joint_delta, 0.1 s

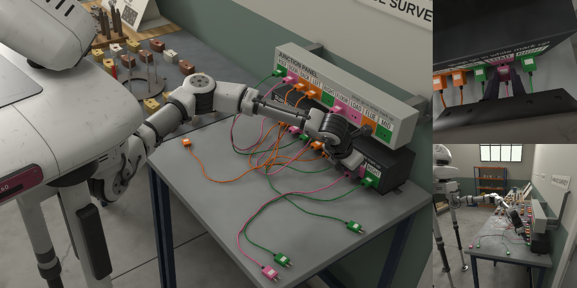R joints -18 95 97 85 -69 -69 -64, 877 -255 49, 49 -8 -87, -16 -99 0, 24. Torso joints 622. Base. Camera -122 -757 941, 54 58 -60, 73 -68 0

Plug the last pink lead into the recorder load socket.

R510495501476506507511476 B500500500
